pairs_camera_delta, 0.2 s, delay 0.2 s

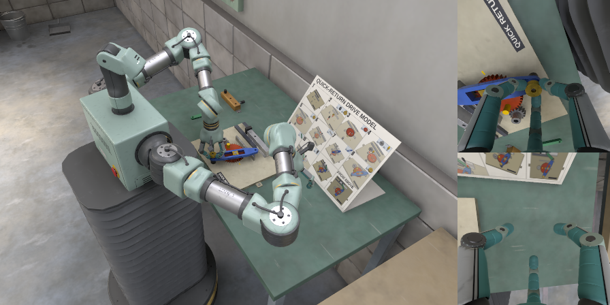R 231 102 1213, 34 63 70, 0 75 -66, 75, tips 0 -46 147, 39 23 146, -39 22 146. L -65 6 1436, 0 71 70, -87 35 -35, 22, tips 0 19 146, 14 -13 146, -19 -5 146. Base. Camera 1057, -1 -72 -70

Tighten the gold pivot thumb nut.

R: position x=+0 y=+0 z=+0 grip=+1 thumb thumb_x=+0 thumb_y=+0 thumb_z=+0 index index_x=+0 index_y=+0 index_z=+0 middle middle_x=+0 middle_y=+0 middle_z=+0 | L: position x=+0 y=-1 z=-1 rotation rx=+0.4 ry=+23.3 rz=+23.0 grip=-16 thumb thumb_x=+0 thumb_y=-12 thumb_z=-6 index index_x=-9 index_y=+21 index_z=-9 middle middle_x=+23 middle_y=-3 middle_z=-9
